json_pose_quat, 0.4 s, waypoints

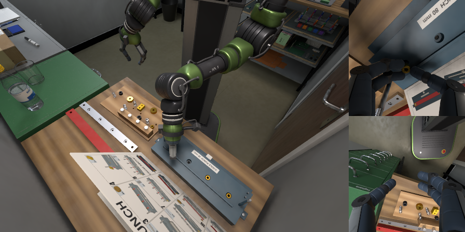R 147 -294 103, 0 0 -100, -5 100 0, 42, tips 0 -30 146, 12 29 147, -12 29 146. L 487 15 53, 0 0 -100, 93 36 0, 8, tips 0 14 129, 12 -13 131, -12 -10 130. Base. Camera 733 97 604, -55 -17 -82, -33 95 2
{"right": {"position": [0.147, -0.294, 0.103], "rotation": [0.000, -0.025, 1.000, -0.002], "gripper": 0.042, "thumb": [0.000, -0.030, 0.146], "index": [0.012, 0.029, 0.147], "middle": [-0.012, 0.029, 0.146]}, "left": {"position": [0.487, 0.015, 0.053], "rotation": [0.001, -0.566, -0.824, 0.000], "gripper": 0.008, "thumb": [0.000, 0.014, 0.129], "index": [0.012, -0.013, 0.131], "middle": [-0.012, -0.010, 0.130]}, "base": [0.000, 0.000, 0.000]}

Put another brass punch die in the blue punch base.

{"left": {"position": [0.487, 0.012, 0.042], "gripper": 0.007, "thumb": [0.000, 0.013, 0.129], "index": [0.012, -0.012, 0.131]}}
